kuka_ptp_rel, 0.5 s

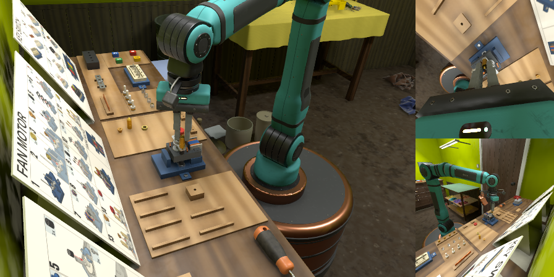R joints -16 -3 103 0 80 142, 607 155 102, 0 0 -100, 81 -59 0, 11. Camera 964 728 565, -49 -66 -57, -82 56 7

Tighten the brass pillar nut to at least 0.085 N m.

PTP_REL {A1 0.02, A2 0.02, A3 -0.02, A4 0.12, A5 0.14, A6 -0.03}
GRIP(25.0)
